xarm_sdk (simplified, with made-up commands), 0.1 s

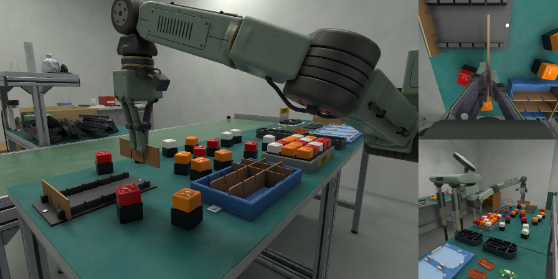R 629 417 128, 1 1 -100, 2 -100 -1, 2. Base. Camera 189 688 241, 65 -73 -21, -74 -67 0
arm.set_servo_cartesian([628.8, 416.6, 128.1, -179.2, -0.6, 1.1])
arm.set_gripper_position(14)
base.move(0.0, 0.0, 0.0)

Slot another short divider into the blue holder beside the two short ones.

arm.set_servo_cartesian([591.8, 376.2, 126.8, -180.1, -0.3, 1.2])
arm.set_gripper_position(0)
base.move(-0.1, -0.2, 0.0)
